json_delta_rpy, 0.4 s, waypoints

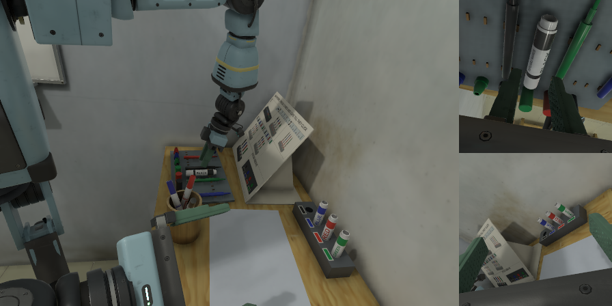R 421 333 244, 7 99 -10, 75 -12 -65, 110. L -36 571 68, -13 -32 -94, 92 -39 0, 31. Base. Camera 563 194 503, -68 55 -49, 58 81 11

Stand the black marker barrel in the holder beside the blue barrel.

{"right": {"position": {"x": 0.1, "y": -0.3, "z": -0.2}}, "left": {"position": {"x": 0.1, "y": -0.1, "z": -41.9}, "rotation": {"roll": 0.3, "pitch": 0.1, "yaw": -0.1}}, "base": {"forward": 0.1, "left": -0.2, "turn_left": 0.0}}
